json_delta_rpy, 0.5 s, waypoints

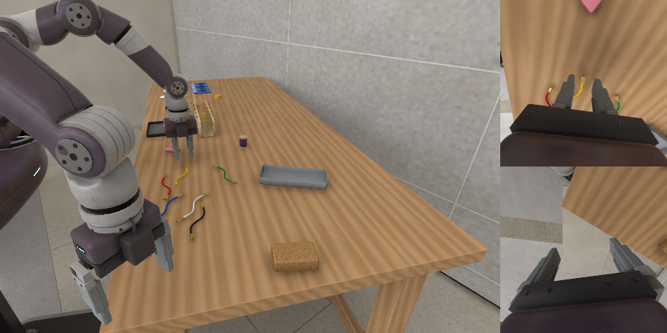R 441 -310 128, 0 0 -100, 71 70 0, 94. L 484 268 46, -1 -1 -100, 98 19 -1, 34. Camera 555 -620 480, 14 86 -49, 99 -17 -1

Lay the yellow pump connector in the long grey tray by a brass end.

{"right": {"position": {"x": -0.2, "y": -0.1, "z": -0.1}}, "left": {"position": {"x": 0.2, "y": 1.1, "z": -37.1}, "rotation": {"roll": 0.2, "pitch": -0.4, "yaw": 0.0}, "grip": 0.26}}
